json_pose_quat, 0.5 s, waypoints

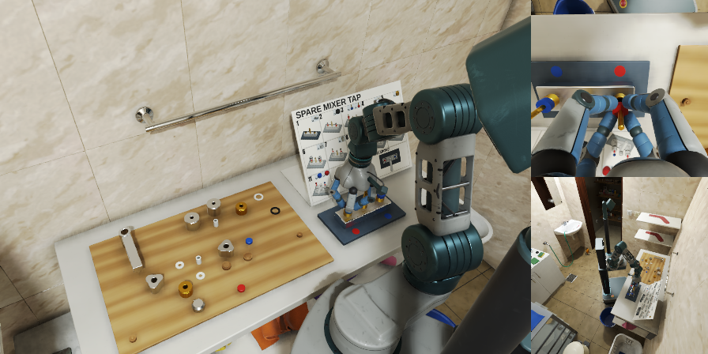R 213 -377 85, 0 0 -100, 98 22 0, 18, tips 0 -17 157, 19 0 157, 0 20 157, -18 0 156. Base. Camera 55 463 916, 34 -66 -67, -88 -47 2
{"arm": {"position": [0.213, -0.377, 0.085], "rotation": [0.000, 0.626, 0.780, 0.000], "gripper": 0.018, "thumb": [0.000, -0.017, 0.157], "index": [0.019, 0.000, 0.157], "middle": [0.000, 0.020, 0.157], "ring": [-0.018, 0.000, 0.156]}, "base": [0.000, 0.000, 0.000]}

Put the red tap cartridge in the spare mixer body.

{"arm": {"position": [0.212, -0.377, 0.071], "gripper": 0.003, "thumb": [0.000, -0.004, 0.150], "index": [0.004, 0.001, 0.149], "middle": [-0.001, 0.000, 0.146], "ring": [-0.004, 0.001, 0.149]}}
